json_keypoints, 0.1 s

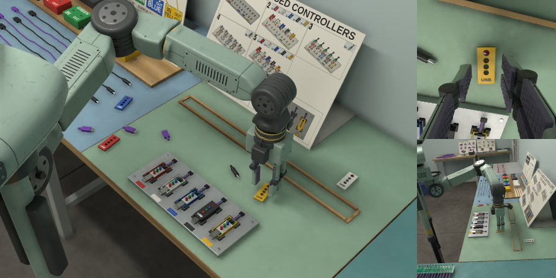R 541 -389 40, 0 0 -100, -20 -98 0, 36. Base. Camera -309 -611 1006, 66 28 -69, 39 -92 0
{"arm": {"points": [541.0, -389.4, 160.2, 546.5, -361.9, 40.2, 535.1, -416.9, 40.2]}, "base": [0.0, 0.0, 0.000]}

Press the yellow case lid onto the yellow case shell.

{"arm": {"points": [539.7, -389.0, 148.6, 545.2, -361.3, 28.6, 533.7, -416.9, 28.7]}, "base": [0.2, 0.0, 0.000]}
